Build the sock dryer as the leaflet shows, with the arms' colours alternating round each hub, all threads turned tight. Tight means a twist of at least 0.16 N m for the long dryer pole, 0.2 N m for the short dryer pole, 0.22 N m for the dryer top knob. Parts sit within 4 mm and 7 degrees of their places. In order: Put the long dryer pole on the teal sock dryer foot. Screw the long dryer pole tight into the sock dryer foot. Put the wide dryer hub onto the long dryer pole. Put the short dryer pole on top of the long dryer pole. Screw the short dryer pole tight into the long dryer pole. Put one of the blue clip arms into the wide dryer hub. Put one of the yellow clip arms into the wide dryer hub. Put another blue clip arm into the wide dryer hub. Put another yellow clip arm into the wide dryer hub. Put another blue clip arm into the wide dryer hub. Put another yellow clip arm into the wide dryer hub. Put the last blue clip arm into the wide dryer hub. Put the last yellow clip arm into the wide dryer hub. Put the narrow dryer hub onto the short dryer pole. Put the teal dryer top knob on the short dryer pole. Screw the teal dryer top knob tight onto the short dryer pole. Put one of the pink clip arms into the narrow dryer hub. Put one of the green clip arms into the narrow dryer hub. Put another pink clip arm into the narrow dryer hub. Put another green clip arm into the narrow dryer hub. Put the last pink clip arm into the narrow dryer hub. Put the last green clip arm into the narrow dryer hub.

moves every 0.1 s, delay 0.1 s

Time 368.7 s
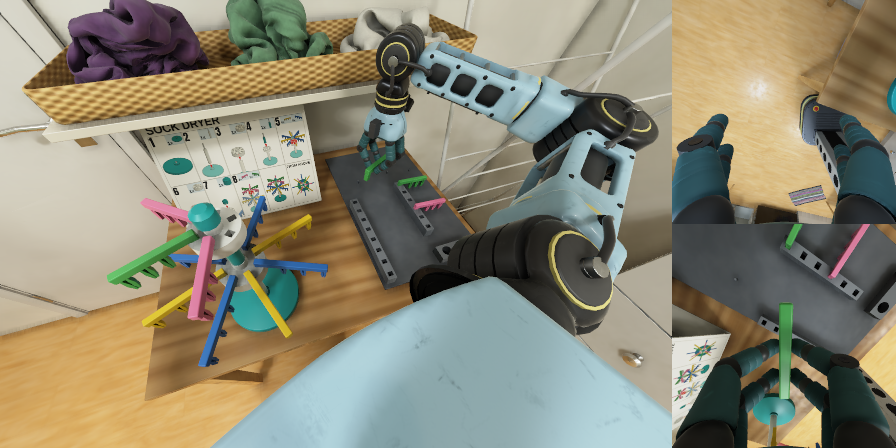C555 R524584358498600499578501438006t518490631i519512631m481511630r481489630e590544325 L381583235500600500579500561112t519566631i519434631m481434631r481566631e398535161 E462554

R451467472500482500500
R450470471500481500500
R449472469500481500500
R448474467499482500500
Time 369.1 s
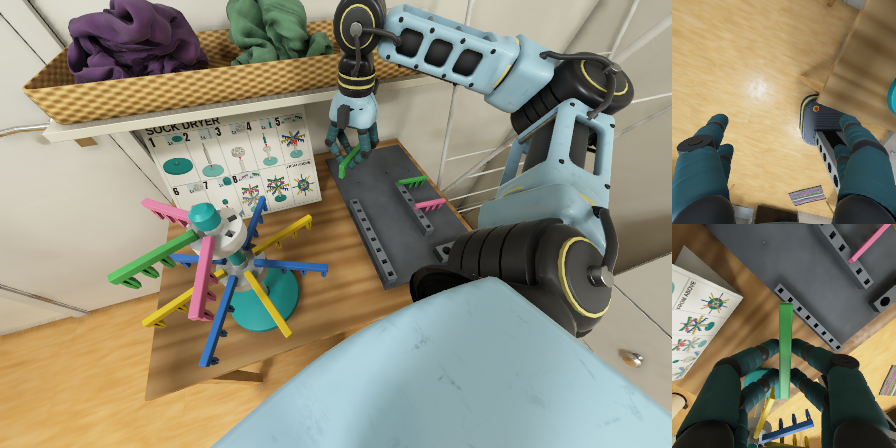C555 R507573349500600499590500457006t518490631i519512631m481511630r481489630e577534332 L381583235500600500579500561112t519566631i519434631m481434631r481566631e398535161 E462554

R448476466499482500500
R448478465499482500500e451474507
R448480465499482500500
R448482464500482500500
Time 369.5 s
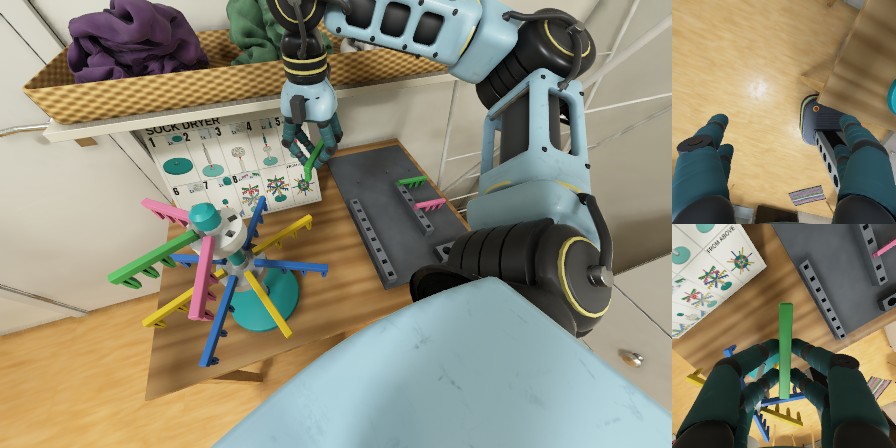C555 R488564337501600499597499477006t518490631i519512631m481511630r481489630e560525335 L381583235500600500579500561112t519566631i519434631m481434631r481566631e398535161 E462554

R448483463500482501500
R448485463499482501500
R450486464499483501500
R455488467499485500500e451487488
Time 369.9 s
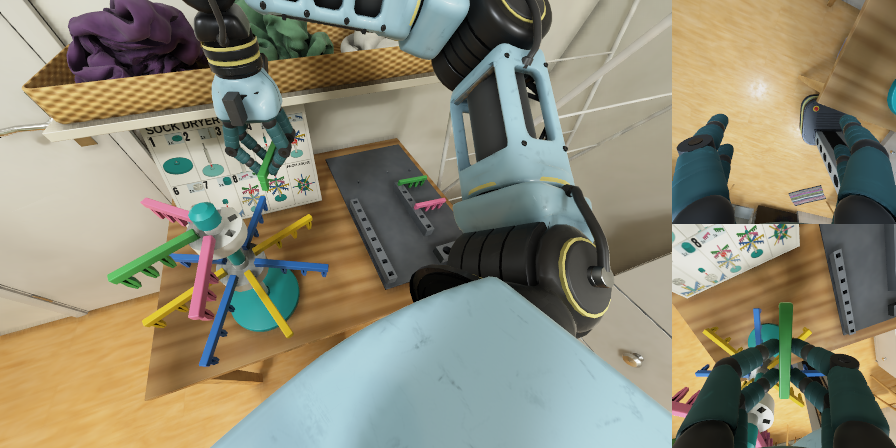C555 R472559327502600499600498497006t518490631i519512631m481511630r481489630e546520334 L381583235500600500579500561112t519566631i519434631m481434631r481566631e398535161 E462554

R462492472499487500500e458490487
R473498480499491501500
R484504488500494501500
R493505495
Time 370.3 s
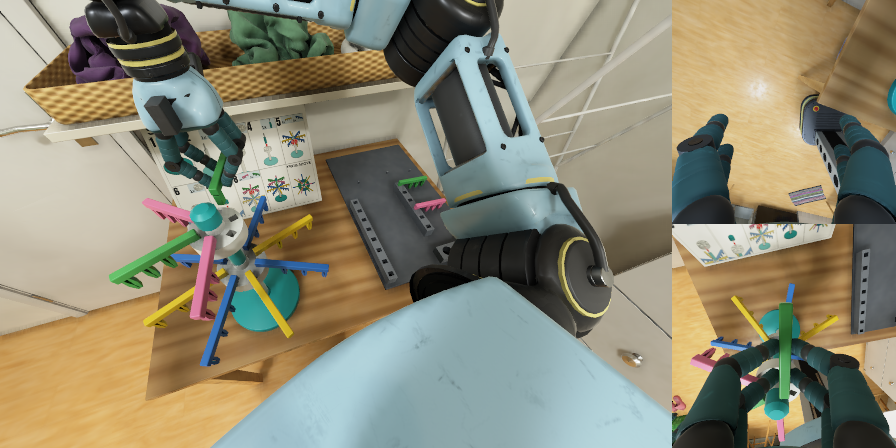C555 R458556317503600499599497513006t518490631i519512631m481511630r481489630e530516331 L381583235500600500579500561112t519566631i519434631m481434631r481566631e399535161 E462554

R499503498500499501500
hold
R501499499
hold
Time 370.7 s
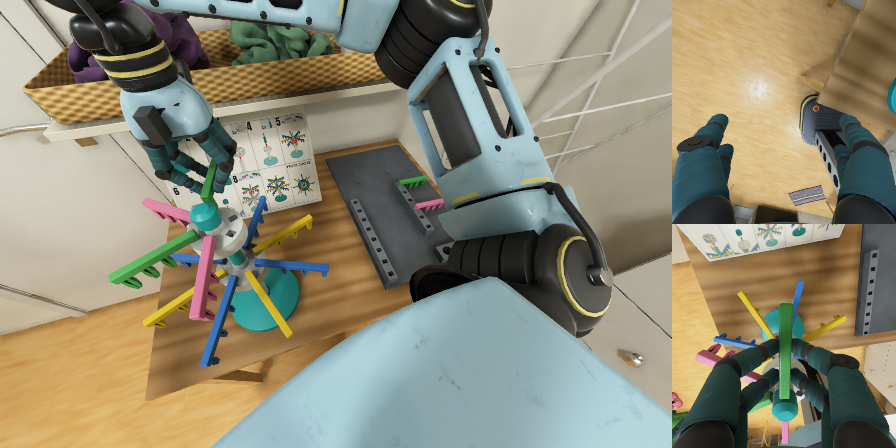C555 R455557315502600499599498515006t518490631i519512631m481511630r481489630e528517330 L381583235500600500579500561112t519566631i519434631m481434631r481566631e398535161 E462554

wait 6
R503500500
hold
hold
hold
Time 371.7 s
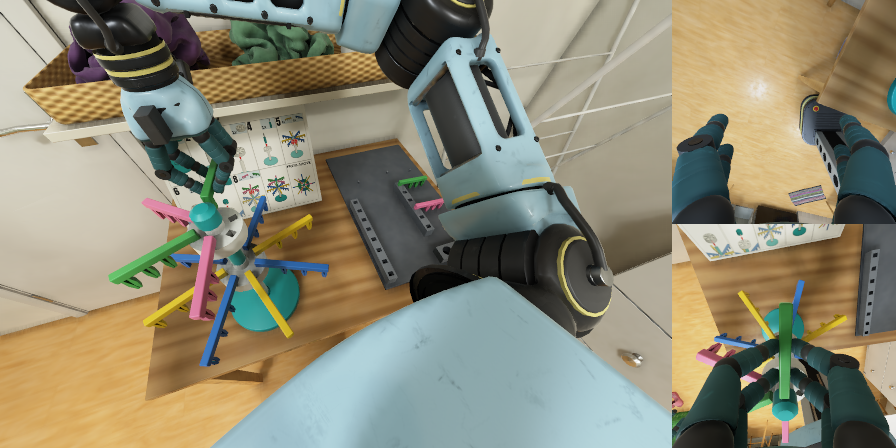C555 R456557315502600499599498515006t518490631i519512631m481511630r481489630e529517330 L381583235500600500579500561112t519566631i519434631m481434631r481566631e399535161 E462554

hold
R502500500500499500500
R502501500499498500500
R502502500499497500500
R501502500
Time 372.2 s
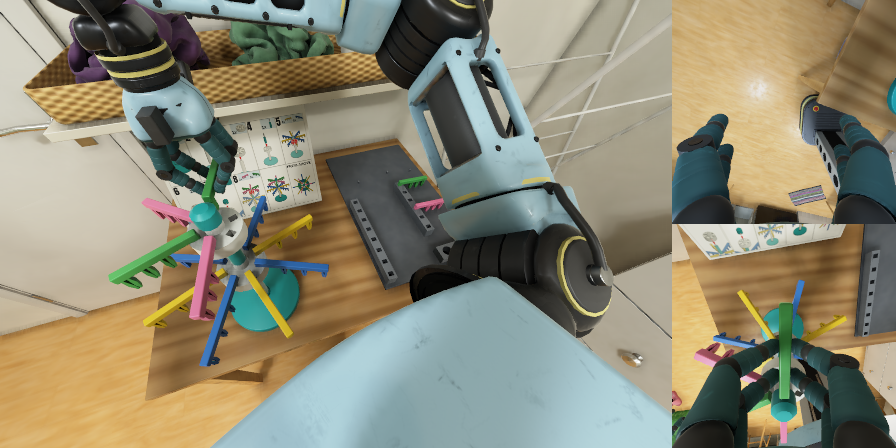C555 R456558315502600498599498517006t518490631i519512631m481511630r481489630e529517330 L381583235500600500579500561112t519566631i519434631m481434631r481566631e399535161 E462554

R501502500
R501503500
R502503500i500476487r500519490
R502503500
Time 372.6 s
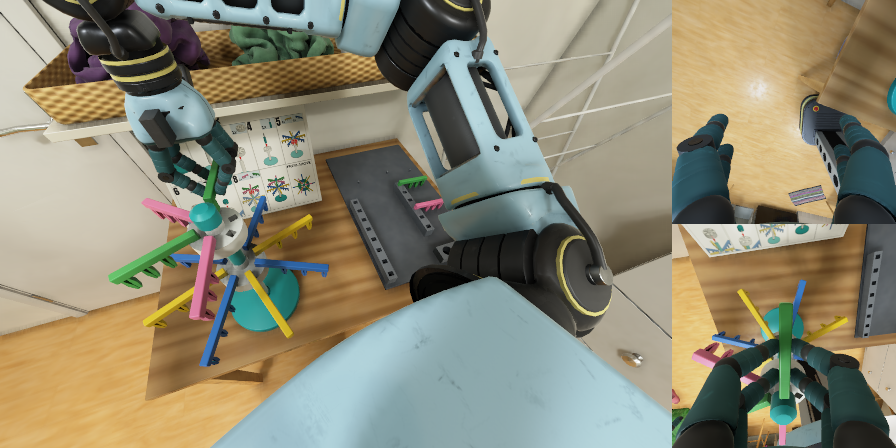C555 R456559316502600498598498518006t518490631i519512631m481511630r481489630e529518331 L381583235500600500579500561112t519566631i519434631m481434631r481566631e399535161 E462554

R502502500
R502502500
R502502500
R502503500
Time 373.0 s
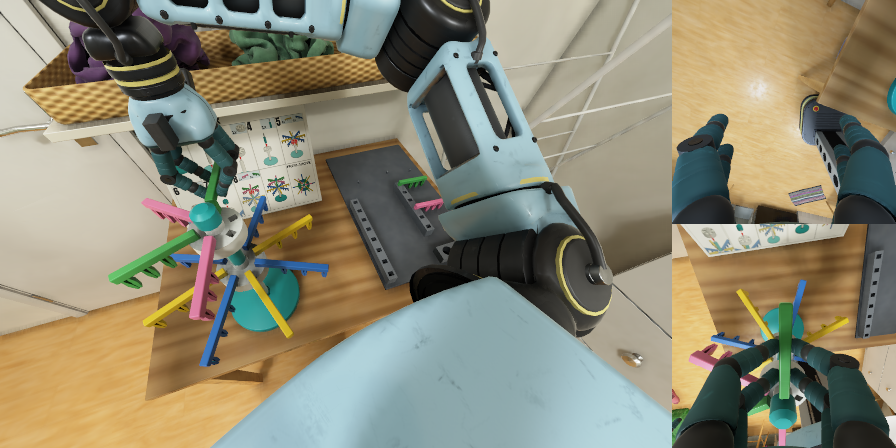C555 R456560316502600498598498518006t518490631i519512631m481511630r481489630e529518331 L381583235500600500579500561112t519566631i519434631m481434631r481566631e399535161 E462554

R501504500
R501505500
R501506500r500520490
R502506500
